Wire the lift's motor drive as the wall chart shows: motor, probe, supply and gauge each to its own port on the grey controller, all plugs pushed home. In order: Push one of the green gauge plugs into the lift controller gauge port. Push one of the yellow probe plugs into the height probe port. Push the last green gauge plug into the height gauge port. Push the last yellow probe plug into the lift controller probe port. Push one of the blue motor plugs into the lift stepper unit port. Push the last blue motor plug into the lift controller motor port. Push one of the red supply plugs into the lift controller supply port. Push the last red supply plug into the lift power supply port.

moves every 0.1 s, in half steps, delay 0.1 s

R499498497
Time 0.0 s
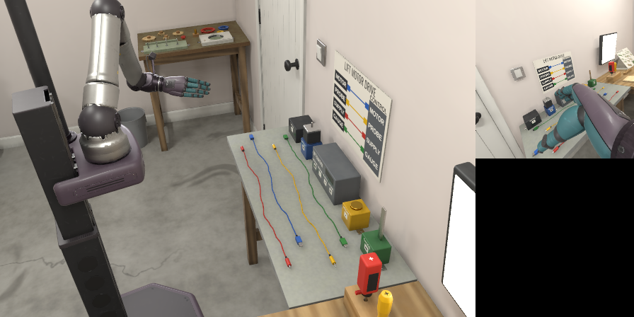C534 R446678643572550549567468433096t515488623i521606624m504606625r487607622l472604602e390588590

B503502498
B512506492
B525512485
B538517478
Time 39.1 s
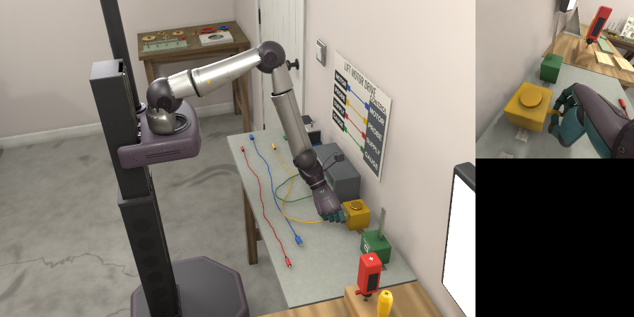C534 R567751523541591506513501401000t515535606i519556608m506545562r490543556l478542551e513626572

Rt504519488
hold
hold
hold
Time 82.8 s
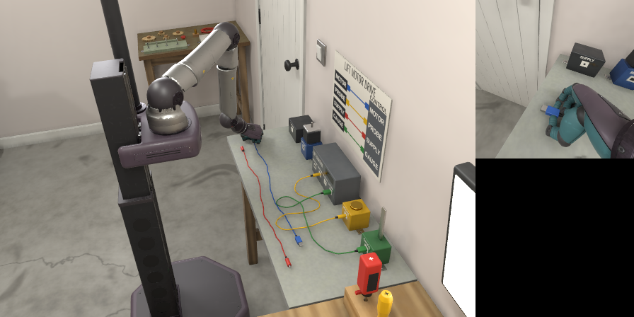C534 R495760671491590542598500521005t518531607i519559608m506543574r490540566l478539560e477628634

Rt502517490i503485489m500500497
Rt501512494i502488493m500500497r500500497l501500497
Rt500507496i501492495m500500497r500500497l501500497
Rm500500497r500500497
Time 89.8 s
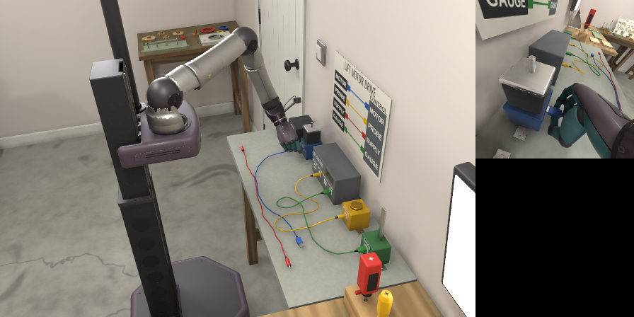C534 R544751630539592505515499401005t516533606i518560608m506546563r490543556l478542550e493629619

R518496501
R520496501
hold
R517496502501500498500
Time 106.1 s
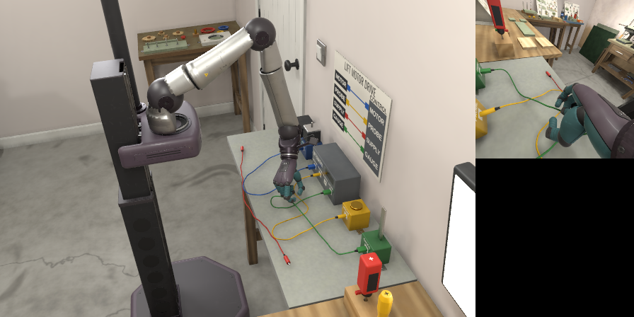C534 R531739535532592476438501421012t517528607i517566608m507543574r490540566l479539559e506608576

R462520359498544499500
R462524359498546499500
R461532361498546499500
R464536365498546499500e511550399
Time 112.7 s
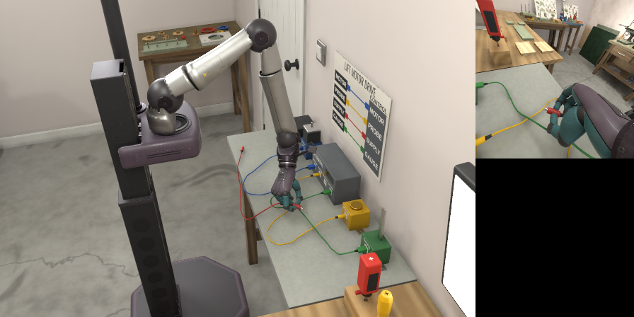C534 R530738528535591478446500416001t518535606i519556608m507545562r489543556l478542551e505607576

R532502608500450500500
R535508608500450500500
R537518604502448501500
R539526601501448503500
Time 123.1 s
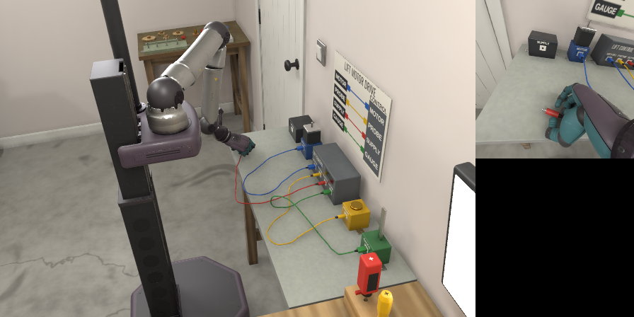C534 R485759647506591541599500485012t517528606i518566608m507543574r490541566l479539560e468629639

hold
R499500497
Rt500505500i500495500
hold
R499500497i501495500
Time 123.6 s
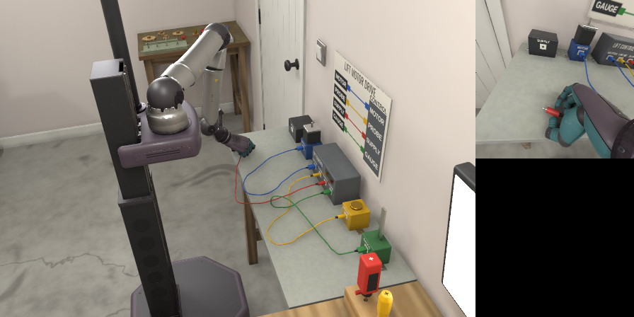C534 R485760647506591541599500485008t517530606i518563608m507543574r490541566l479539560e468629639

Rt500502500i501495500
Ri501495500
Rt500502500i500495500
Rt500502499i500497498
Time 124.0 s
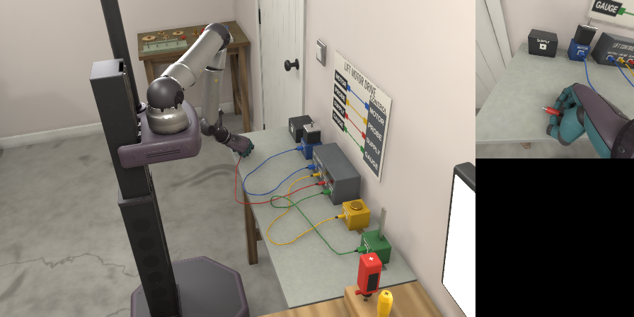C534 R485760647506591541599500485003t518533606i519558608m507543574r490541566l479539560e468629639

Rt501510494i502490493m500500497r500500498l500500498
Rt503518489i504484488r500500497
Rt502514492i503487492m500500497r500500497l501500497
Rt501508496i502491496m500500497r500500497
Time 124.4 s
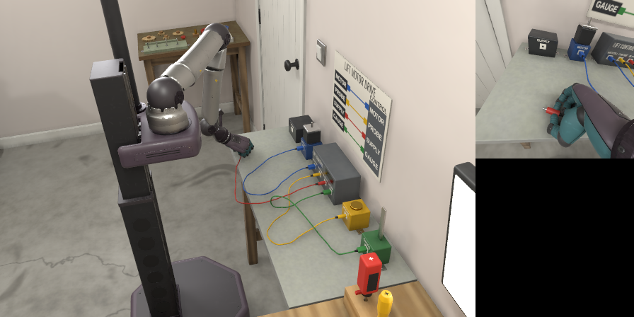C534 R485760647506591541599500485000t518535605i519557607m507543572r490541564l479539558e468630639

Rt500506497i501493497m500500497r500500497l501501497
Rm500500497r500500497
Ri501493496m500500497r500500497l500500498
Rm500500497r500501497l500500498
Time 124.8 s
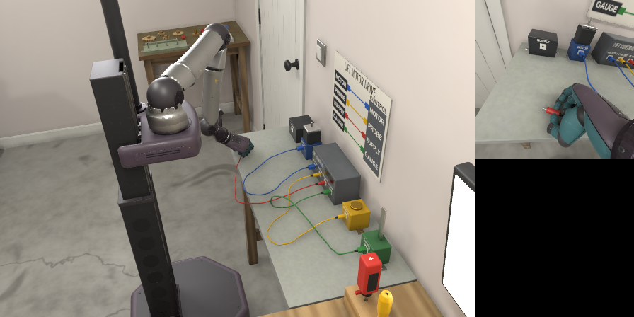C534 R485760647506591541599500485000t518535605i519557607m507543568r490541561l479540555e468630639

hold
Rm500500497r500501498l500501498
R498496499
R501480498500504500500e489478499
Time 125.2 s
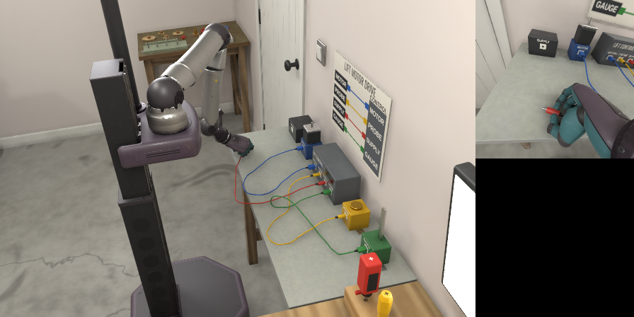C534 R485760647506591541599500485000t518535605i519557607m507543564r490541557l479540552e468630639

R504462500500510500500m500501499r499501499l500501499
R517446507500522500500
R531440514500534500500
R543444521500544500500
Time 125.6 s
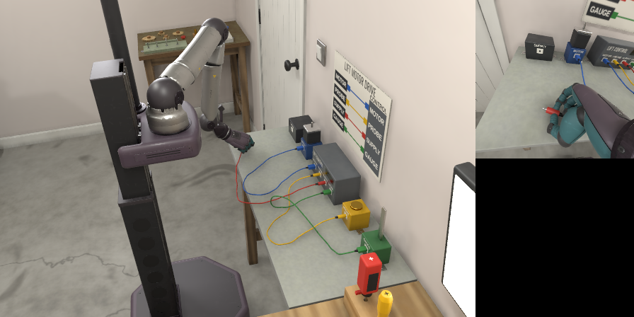C534 R487754648510591540597500476001t518535605i519557607m507544563r490542556l478541551e466622638

R552450526500550500500
R553460528499554502500
R556466530499554502500
R558476531499554502500
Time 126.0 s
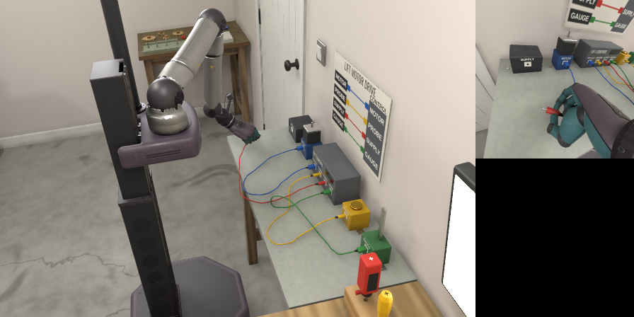C534 R495747651519591536588500453001t518535605i519557607m507544563r490542556l478541551e466615636

R561482531497554501500
R561488531497554501500
R561494531499554502500
R563500531499554502500
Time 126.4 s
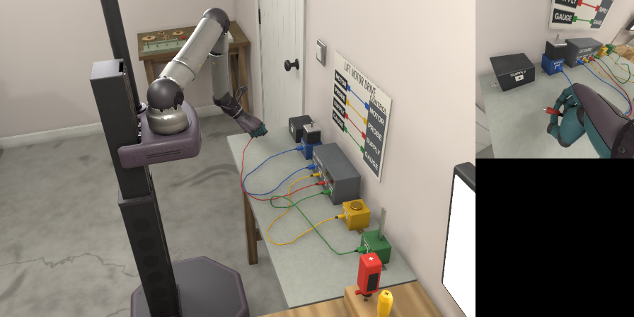C534 R506745657529592527568500427001t518535605i519557607m507544563r490542556l478541551e470615633

R564506532499554502500
R569512533499554502500t501507496i502492495m500501500r500501499
R570516531499552502500i502493496
R571522529500550500500i501493496
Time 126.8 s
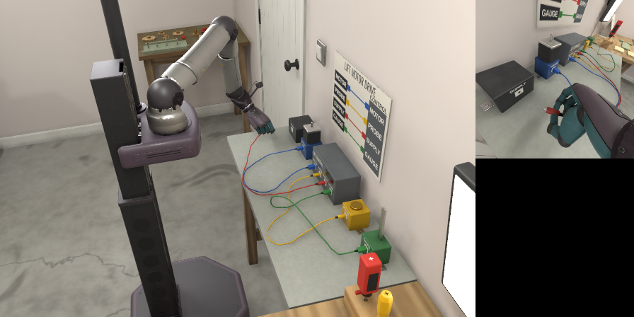C534 R517746662535592517544500410002t518535605i520557607m507545563r490543556l478541551e477624632

R570524526500548500500i501492495
R563524523502540501500t501510495i501490494
R551520516502530501500t501512494i502488493
R532512508502518501500t501511494i502489494
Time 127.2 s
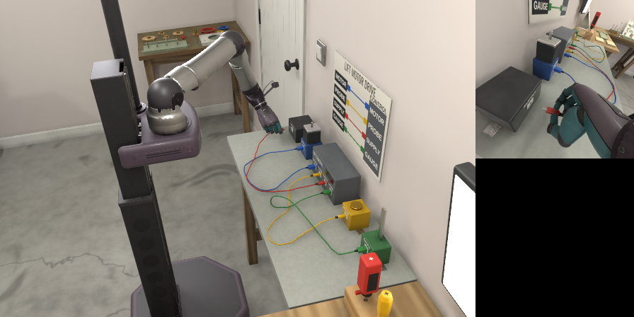C534 R528750666538592509522500403001t518535605i519557607m507545563r490543556l478541551e482638632

Rt501509495i502491495m500500499l500501500
Rt501506496i501493496
R501498498
hold
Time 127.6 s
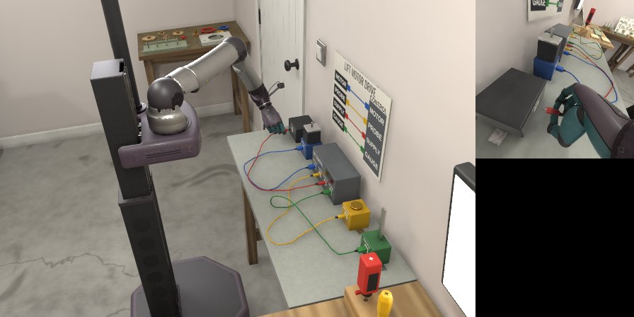C534 R530751666538592507518500402001t518535605i519557607m507545562r490543556l478542551e483640632

hold
hold
R506498501500506500500
R512500502500510500500
R516500504
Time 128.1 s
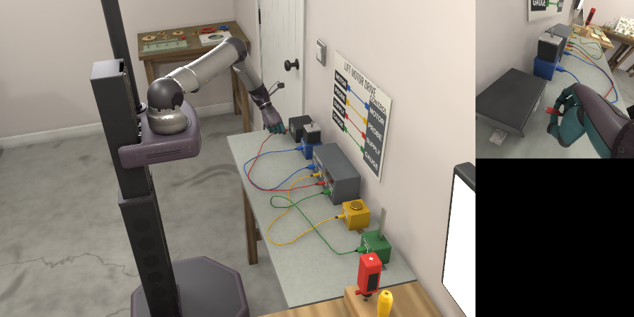C534 R531751666538592507517500402001t518535605i519557607m507545562r490543556l478542551e483642632

R515500501
R511498501500502500500
R509498500
R507498499
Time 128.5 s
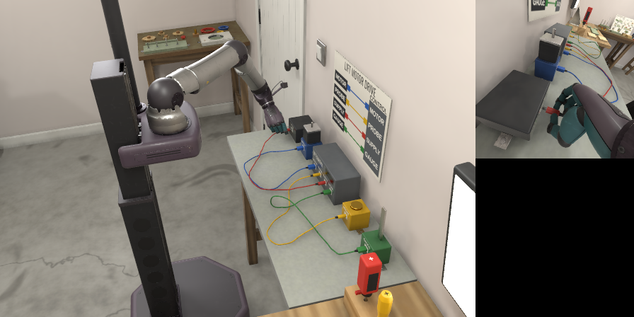C534 R533751667538592506514500401001t518535605i519557607m507545562r490543556l478542551e483644632

R507498499
R507498499
R507498499t501508496i501491495m500500501
Rt502510495i502489494
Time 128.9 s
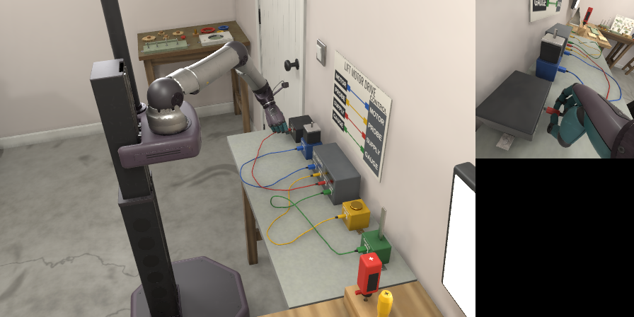C534 R534751667538592505514500401001t517535605i519557607m507545562r490543556l478542551e483645632

Rt502512493i503487492
Rt503514492i503485491
Rt503516490i504484489
Rt503517490i504483489
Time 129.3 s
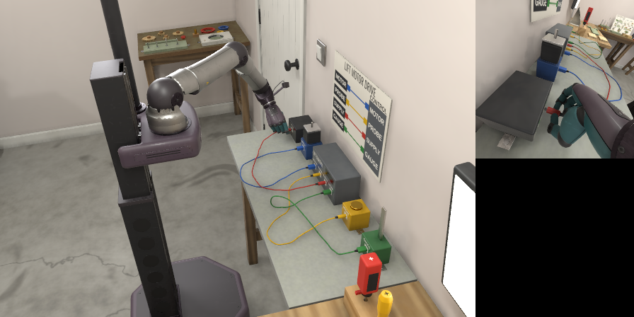C534 R534751667538592505514500401001t517535605i519557607m507545563r490543556l478542551e484645632

Rt503520489i504481488
hold
R505498498
R508498498
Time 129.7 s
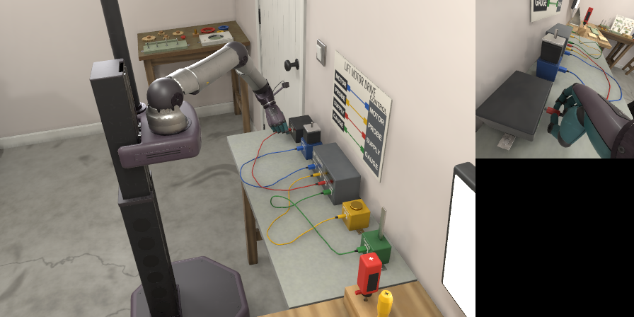C534 R534751667538592506514500401001t517535606i519557608m507545563r490543556l478542551e484645632

R512498499
R513498500
R515498501
R516498500
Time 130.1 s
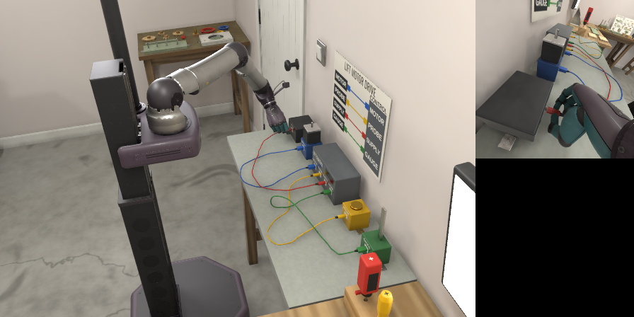C534 R535751667538592505514500401000t516536605i519557608m507545563r490543556l478542551e484646632

R518496501
R518496501
R517496502
R520496501
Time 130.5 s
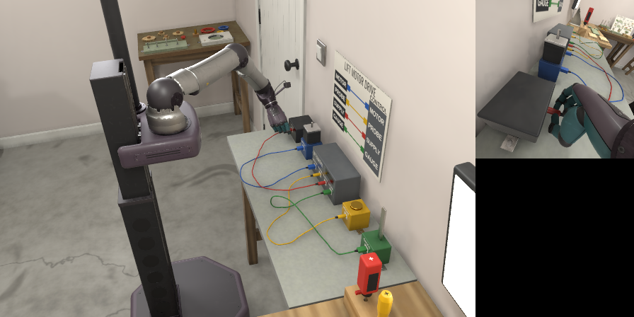C534 R536752668538592505514500401000t516536605i519557608m507545563r490543556l478542551e484647632

R521496502
R523496503
hold
hold
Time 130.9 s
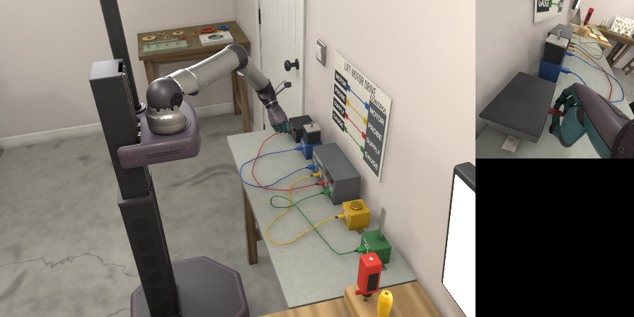C534 R537751668538593505514500401000t514536605i519557608m507545563r490543556l478542551e484648632

hold
hold
R505498498500500500500t503510495i502489494
R495498497t501500500i500499500
R493498496t500498500i500502500
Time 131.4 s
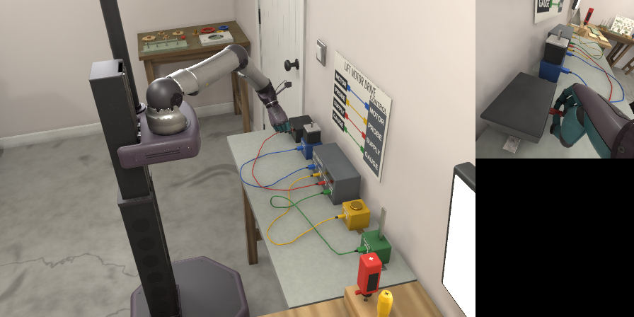C534 R537751668538592505514500401000t513536605i518557608m507545563r490543556l478542551e484648632

R493498496500500500500t500496502i499504500
Rt500496500
R493494496t500497500i500502500
R488478496
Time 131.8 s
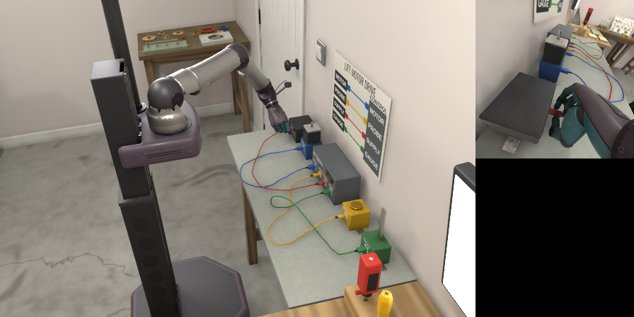C534 R536751667538592505513500401007t513531605i518561608m507545563r490543556l478542551e484646632

R482458495t502500501i500502500m500499505r500498504l501498503e493458505
R466432491t504500501m500498507r500499504l501497505
R448414488t503494501i499507500m500498508r500498507l500499503
R433400485t501490500i498512500m499500506r500499504l500499505
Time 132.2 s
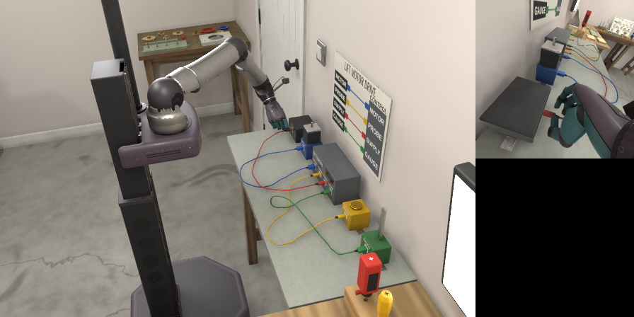C534 R533745667538592505514500401008t516531606i518563608m507543569r490542559l478540554e483641632

R425392482t500490500r500501503
R422394481r500500502l501499504
R422402481m500500501r500500502
R431424481
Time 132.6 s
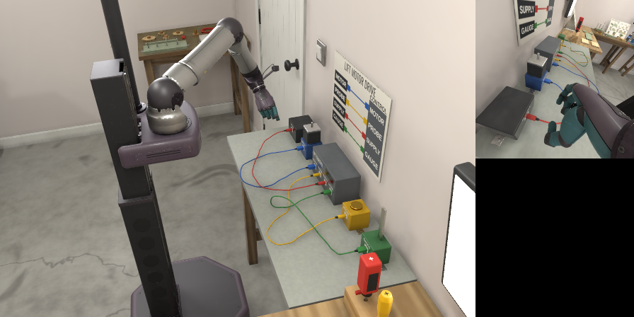C534 R520727665538592506514500401025t516520606i516575608m506544573r490541564l479539559e479618628

R441446484r500499501
R461468488r500499501
hold
hold
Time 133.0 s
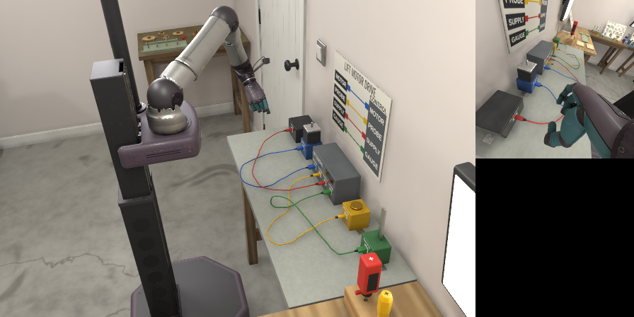C534 R513720663538592505514500401025t516520606i516575608m506544574r490540566l479539560e477611626

hold
hold
hold
hold
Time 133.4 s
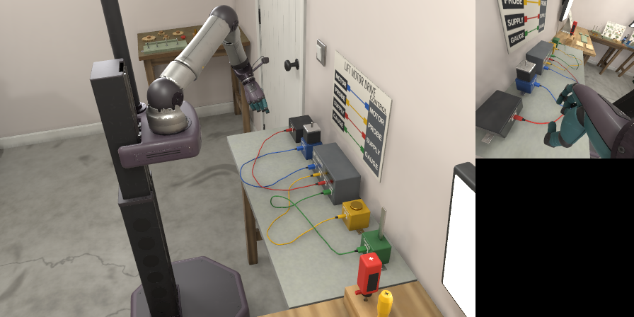C534 R513720663538592505514500401025t516520606i516575608m506544574r490540566l479539560e477611626

hold
hold
hold
hold
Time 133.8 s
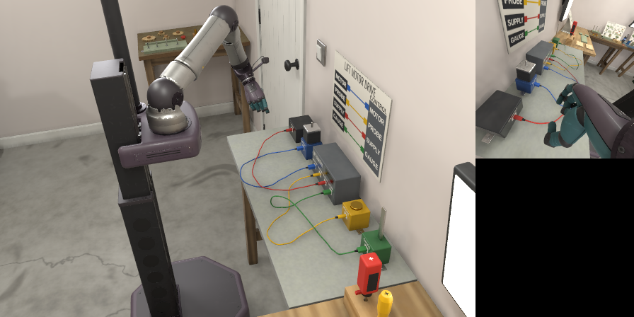C534 R513720663538592505514500401025t516520606i516575608m506544574r490540566l479539560e477611626

done
